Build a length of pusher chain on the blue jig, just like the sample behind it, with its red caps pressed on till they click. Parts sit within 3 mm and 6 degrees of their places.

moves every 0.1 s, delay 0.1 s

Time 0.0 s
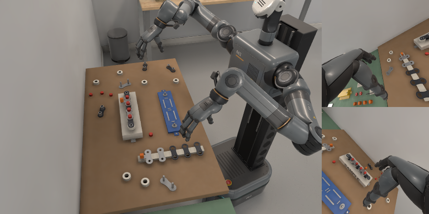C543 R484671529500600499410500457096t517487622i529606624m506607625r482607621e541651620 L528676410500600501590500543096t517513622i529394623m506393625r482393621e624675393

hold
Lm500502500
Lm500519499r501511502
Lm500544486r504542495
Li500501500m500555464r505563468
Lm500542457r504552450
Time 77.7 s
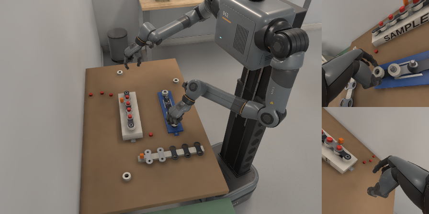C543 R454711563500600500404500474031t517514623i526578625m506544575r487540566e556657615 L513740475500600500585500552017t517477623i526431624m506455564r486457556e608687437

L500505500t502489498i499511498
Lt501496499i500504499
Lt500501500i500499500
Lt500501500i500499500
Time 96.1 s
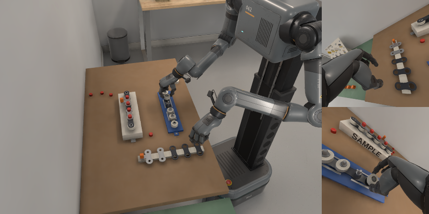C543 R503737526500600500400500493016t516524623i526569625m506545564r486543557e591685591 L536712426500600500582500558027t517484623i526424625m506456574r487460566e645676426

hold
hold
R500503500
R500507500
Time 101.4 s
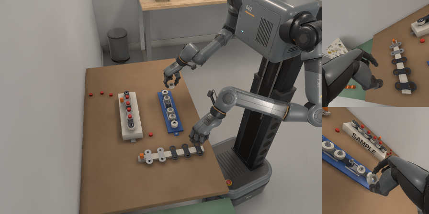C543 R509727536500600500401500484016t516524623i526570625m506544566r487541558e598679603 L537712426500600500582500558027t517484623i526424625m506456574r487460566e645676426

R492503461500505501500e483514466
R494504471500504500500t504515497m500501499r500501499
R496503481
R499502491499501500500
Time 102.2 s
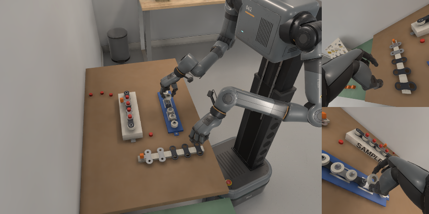C543 R504728517500600500400500492017t516524623i526570625m506545564r486543556e589687586 L536712426500600500582500558027t517484623i526424625m506456574r487460566e645676426

R501505494
R502510490
R502514492
R501516497
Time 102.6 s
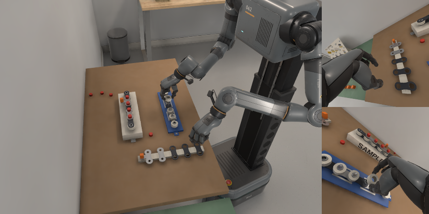C543 R504731514500600500400500492017t516524623i526570625m506545564r486543556e588687584 L536712426500600500582500558027t517484623i526424625m506456574r487460566e645676426

R500514500
R500512501
R500507501
hold
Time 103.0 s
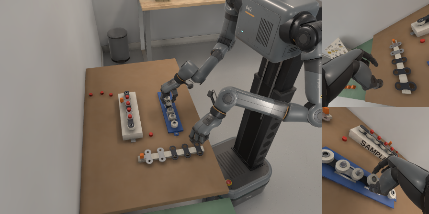C543 R504737514500600500400500492017t516524623i526570625m506545564r486543556e589687583 L536712426500600500582500558027t517484623i526424625m506456574r487460566e645676426

hold
R500504500 L500495500
R500508500 L500491500
R500507500 L500490500e498497495
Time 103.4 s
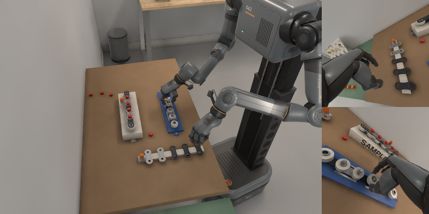C543 R505738514500600500400500492017t516524623i526570625m506545564r486543556e589687583 L536712426500600500582500558027t517484623i526424625m506456574r487460566e645676426

R500505500t503511498i499488497 L500492500
Rt501504499i500496499
R500500500t500499500i500501500
Rt500499500i500501500 L500500500
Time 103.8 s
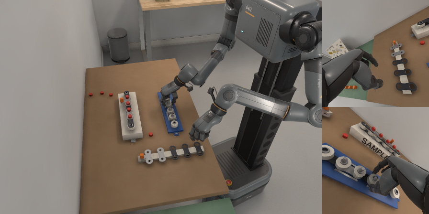C543 R504740514500600500400500492017t516524623i526570625m506545564r486543556e589687583 L536708426500600500582500558027t517484623i526424625m506456574r487460566e645675424

R500500500t500498500i500502500
Rt500498500i500502500
R500498500t500494500i500505500m500500502r500499502
R500489500t500495500i500504500m500499505r500499505
R500480500i500502500m500498507r500499505
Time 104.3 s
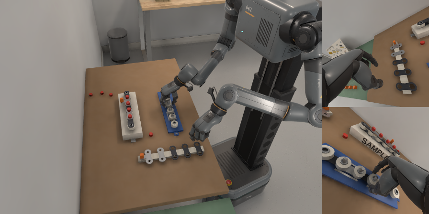C543 R504740514500600500400500492023t516520623i526574625m506545564r486542557e589687583 L536708426500600500582500558027t517484623i526424625m506456574r487460566e645675424

R500474500m500499507r500499506e497499502
R500470500m500500506r500499505
R500464500r500499504
R500461500t501500500
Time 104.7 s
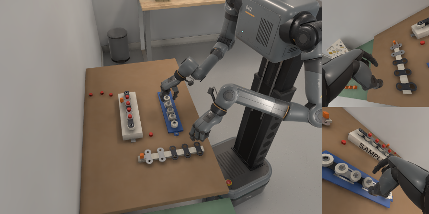C543 R505730514500600499400500492027t516516623i526576625m506543573r487541564e588687584 L536708426500600500582500558027t517484623i526424625m506456574r487460566e645675424

R500462499m500500501r500500501
R500465499r500500501
R500474500
R500483500
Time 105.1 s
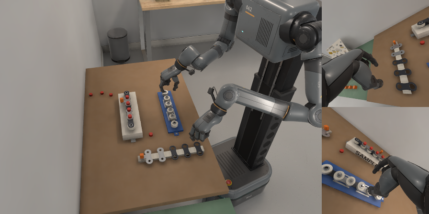C543 R505713514500600499400500492027t517516623i526576625m506544575r487540566e586688582 L536708426500600500582500558027t517484623i526424625m506456574r487460566e645675424

R500491500
hold
hold
hold
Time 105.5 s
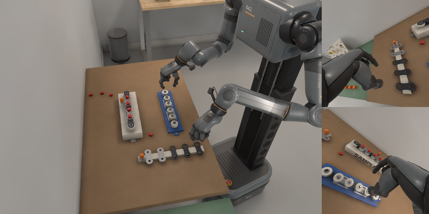C543 R505709514500600500400500492027t517516623i526576625m506544575r487540567e585688581 L536708426500600500582500558027t517484623i526424625m506456574r487460566e645675424

R500502500e497502502 L500502500
R500508500e497508502 L500508500e500509500
R500517500e499516501 L500517500e500516500
R500524500e501520500 L500523500e501520500
R500525500e501521501 L500525500e501521501
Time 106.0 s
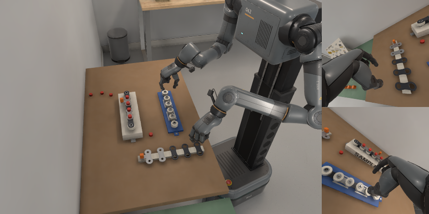C543 R505712514500600500400500492027t517516623i526576625m506544575r487540567e585691581 L536712426500600500582500558027t517484623i526424625m506456574r487460566e645679424

R500523500e500521500 L500523500e500521501
R500520500e500521499 L500520500e500521500
R500513500e498520498 L500513500e499519498
hold
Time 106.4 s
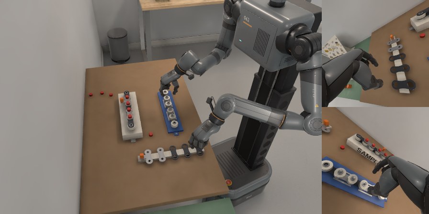C543 R505723514500600500400500492027t517516623i526576625m506544575r487540567e585700582 L536723426500600500582500558027t517484623i526424625m506456574r487460566e645688425

hold
hold
hold
hold
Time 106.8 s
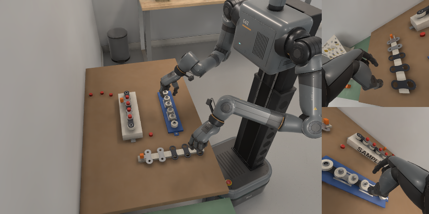C543 R505724514500600500400500492027t517516623i526576625m506544575r487540567e585703581 L536724425500600500582500558027t517484623i526424625m506456574r487460566e645690424

hold
Lt500504501i501494501
Lt500514501i502484501
Lt500523500i502479501
Lt500524498i502481499
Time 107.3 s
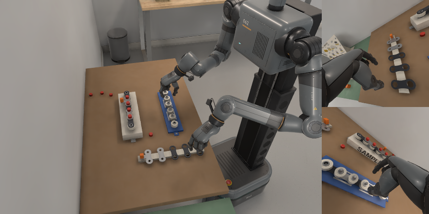C543 R505724514500600500400500492027t517516623i526576625m506544575r487540567e585703581 L536724426500600500582500558041t517492625i527413626m506456574r487460566e645690424

Lt500516497i501487497
Li501493498
hold
hold
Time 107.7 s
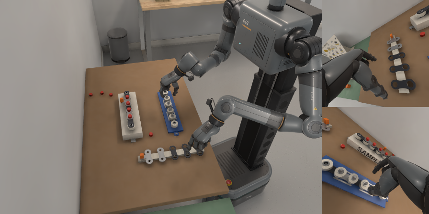C543 R505724514500600500400500492027t517516623i526576625m506544575r487540567e585703581 L536724426500600500582500558069t517512622i529397625m506456574r487460566e645690424

hold
hold
R489494497 L501507506500504500500t500495501i500501500
R476487493 L502515513500508500500t500487501i499506501
R465482490 L503522518500511500500t500484499i499511501
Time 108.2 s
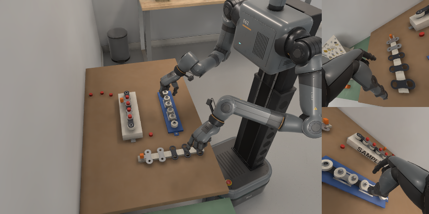C543 R503723513500600500400500492027t517516623i526576625m506544575r487540567e583703580 L537725427500600500583500556069t517512622i529395624m506456574r487460566e645690424

R457481488 L503527521500513500500t500486494i499514498
R453482487 L503527520500512500500t500487487i499512495
R453484486500501501500 L503524517500510500500t500488486i499512488
R457489488 L503519511500507500500t500489490i499512486
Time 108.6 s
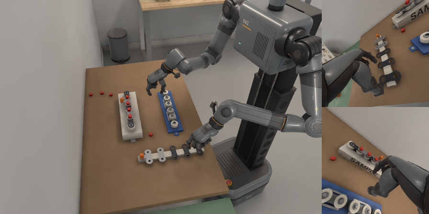C543 R485715508501600500400500492027t517516623i526576625m506544575r487540567e567702570 L538735435500600500591500540041t517492617i527412623m506456574r487460566e649690425

R463493490e469487487 L501514506t500489496i499511490
R472496492 L500508502500501500500t500497499i499510496
R480498495500500501500 Lt500496500i500503499
R490499498 Lt500499500i500502500
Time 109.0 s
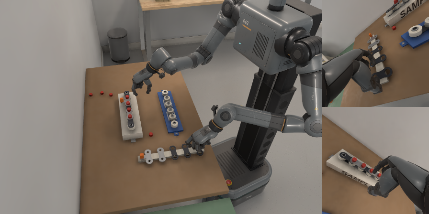C543 R469712504500600500400500493027t517516623i526576625m506544575r487540567e554696564 L539742438500600500594500534022t517479608i526426609m506456574r487460566e650691427

Li500502499
Lt500501500i500502500
R501500500500500500500 Lt500501500
R500500500 Lt501496499i500505499m500500499r500500499
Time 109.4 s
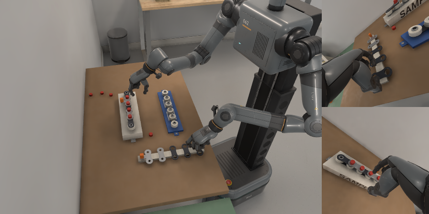C543 R467712503500600500400500493027t517516623i526576625m506544575r487540567e552696563 L539742438500600500594500534019t517478608i526429609m506456574r487460566e650691426

Lt500499500i500501500m500500501r500500501
Lt501496499i500504499m500500499r500500499
Lt500501500i500498500m500500501r500500501
hold
Li500498501
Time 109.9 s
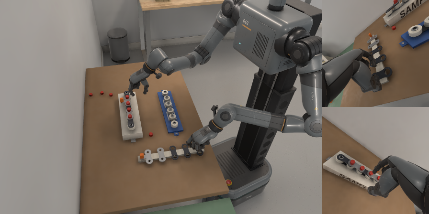C543 R467712503500600500400500493027t517516623i526576625m506544575r487540567e552695563 L539742438500600500594500534015t518476607i526433608m506456574r487460566e650691426

L501501500
L501506501
L502511501
L502512501
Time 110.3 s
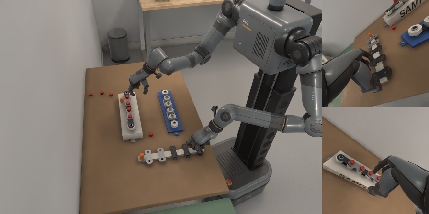C543 R467712503500600500400500493027t517516623i526576625m506544575r487540567e552695563 L539743438500600500594500534017t517477607i526431609m506456575r487460567e650691427

L501510500t500498501i500502500
L500508500t500498500i500502499m500500499r500500499
L500507500i500502500m500501500r500500499
L500505500t500494500i500505500m500501500r500501500
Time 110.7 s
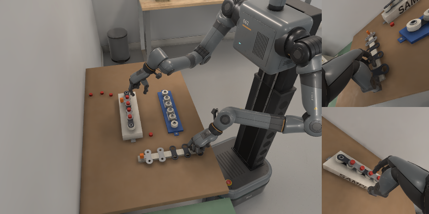C543 R467712503500600500400500493027t517516623i526576625m506544575r487540567e552696563 L539748438500600500594500534016t517476608i526432609m506456575r487460567e650692428

Lt500490500m500500501r500500501
L501502500i500505500
Lt500504500i500500501
Lt501503499i500503498m500500499r500500499
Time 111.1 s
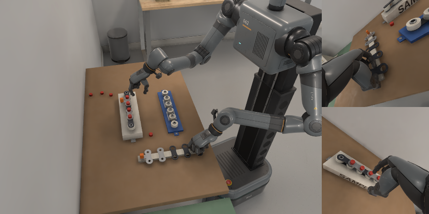C543 R467712503500600500400500493027t517516623i526576625m506544575r487540567e552695563 L539748438500600500594500534008t517470608i526435609m506456575r487460567e650692428

Lt501501499i500504498m500500497r500500497
L501501500t500498499i500504499
L501500500m500500497r500500497
L500498500t500497499i500504499m500500497r500500497
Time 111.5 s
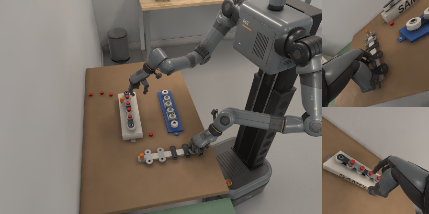C543 R467712503500600500400500493027t517516623i526576625m506544575r487540567e552696563 L539749438500600500594500534009t518472607i525437608m506456573r487460565e650692428

L500495501m500500497
L497486505i500505498r500499498
L493479511t501496499m500500498e491500497
L483478524e480506502
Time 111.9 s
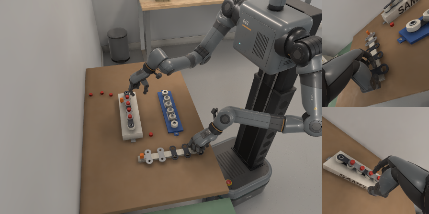C543 R467712503500600500400500493027t517516623i526576625m506544575r487540567e552696563 L539746439500600500594500534008t517472607i525437609m506456570r487460562e650692428

L475481537t501494498i500506497m500500497r500499498e469512511
L471484544e462513516
L469485545500501500500t501493497i500508497m500500497r500499497
L470487544
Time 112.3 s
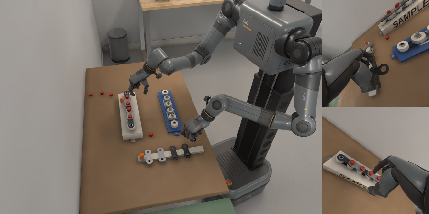C543 R467712503500600500400500493027t517516623i526576625m506544575r487540567e552696563 L530738453500600500594500534008t517472608i525438609m506456567r487458560e638696432

L471489543
L473493541t501492497m500499498r500500498
L476498536
L482503527
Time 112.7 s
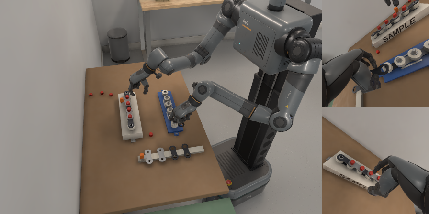C543 R467712503500600500400500493027t517516623i526576625m506544575r487540567e552696563 L517733472500600500594500534008t517472608i525438609m506456565r487458558e621699442

L489505517
L495504507
L499501502
hold
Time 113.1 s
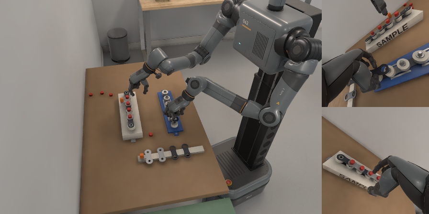C543 R466712503500600500400500493027t517516623i526576625m506544575r487540567e552696563 L512735481500600500594500534009t517472608i525438609m506455564r486458556e614699448

hold
L499507501501499501500
L497513502502498502500e501500500
L498513502
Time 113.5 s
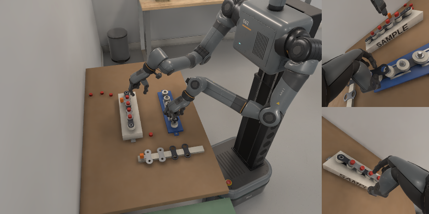C543 R467712503500600500400500493027t517516623i526576625m506544575r487540567e552696563 L512736481500600500594500534009t517472608i525438609m506455564r486458556e615699448

L499510501
L500509500
L500507500
L500504500
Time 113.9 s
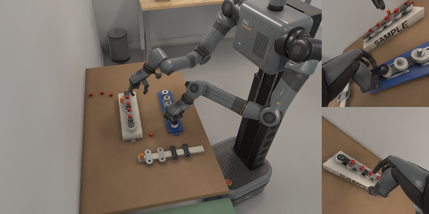C543 R467712503500600500400500493027t517516623i526576625m506544575r487540567e552696563 L511741482499600502594501535009t517472608i525438609m506455564r486458556e615699448

hold
hold
R495497511 Lt501496499i500504498
R488495523 L500499500t499500500i500501500
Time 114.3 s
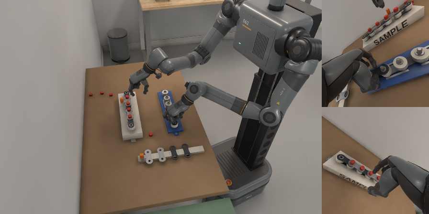C543 R467712503500600500400500493027t517516623i526576625m506544575r487540567e552696563 L511742482498600502594501535009t517472608i525438609m506455564r486458556e615699448

R482494535 Lt500501500i500499500
R479495542 Lt500502500i500498500
R478498546 Lt500503500i500497500
R479501545 L501498499t500504500i500494500m500501504r500501504
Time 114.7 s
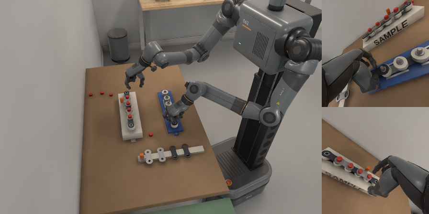C543 R460709517500600500400500493027t517516623i526576625m506544575r487540567e551695569 L511742482498600502594501535010t517473608i525437609m506455564r486458556e615699448

R480504540 L502490496t500502500m500500506r500502506
R483506534 L504482489m500500506r500502508
R488505525 L508482474t500501500i500498500m500500506
R492504517500500500500 L512489460499500499500m500500505r500500504
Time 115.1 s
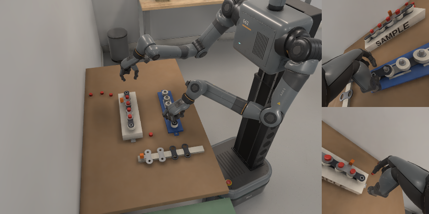C543 R451711535500600500400500493027t517516623i526576625m506544575r487540567e550693577 L512738479498600502594501535016t517476608i526432609m506456569r487460562e616699447

R496502508 L515498452m500501504e521495474
L515505450
L515510450m500500501r500500501
L515512452t501500500
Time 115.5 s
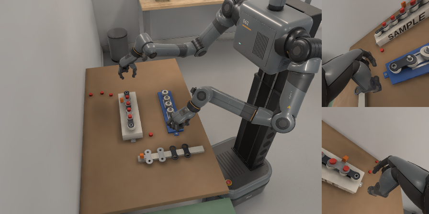C543 R449712539500600500400500492027t517516623i526576625m506544575r487540567e550693579 L517736460499600501594501535017t517477608i526431609m506456574r487460566e625697436

L513511457499501499500
L511510462
L509508471
L506505481
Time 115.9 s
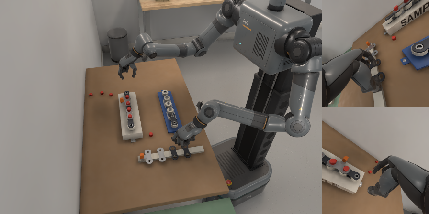C543 R449712539500600500400500492027t517516623i526576625m506544575r487540567e550693579 L523741441500600500594500534017t517477608i526431609m506456575r487460567e634694429

L503503490
hold
hold
hold
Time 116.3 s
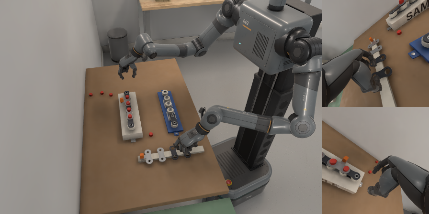C543 R449712539500600500400500492027t517516623i526576625m506544575r487540567e550693579 L524742435500600500594500534017t518477608i526431609m506456575r487460567e636693427

L500505501e500499499
L501511501
L501512500
L501509501t500499500i500501500
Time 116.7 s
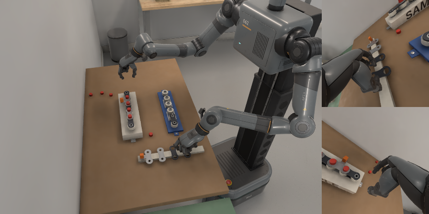C543 R449712539500600500400500492027t517516623i526576625m506544575r487540567e550693579 L524745436500600500594500534017t518477608i526431609m506456575r487460567e636693427

L500507500t500497499i500503498r500500499
L500507500t500498500i500503500r500500501
L500505500t500493500i500507500r500500501
Lt500490500i500504500r500500501
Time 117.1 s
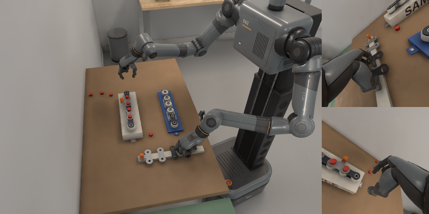C543 R449712539500600500400500493027t517516623i526576625m506544575r487540567e550693579 L524748436500600500594500534014t518475607i526433608m506456575r487460566e636694428

L501502500i500505500
Lt500503500i500501500r500500499
Lt501502499i500505498m500500499r500500498
Lm500500497r500500497
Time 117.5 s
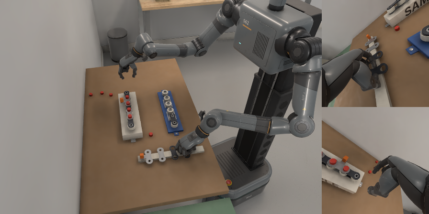C543 R450712539500600500400500492027t517516623i526576625m506544575r487540567e550693579 L524748436500600500594500534008t517470608i526435610m506456575r487460567e636694428

L500501500t501498499i500505498r500500497
L501500500m500500497r500500497
L501498500m500500497
L500495501t500498499r500499498
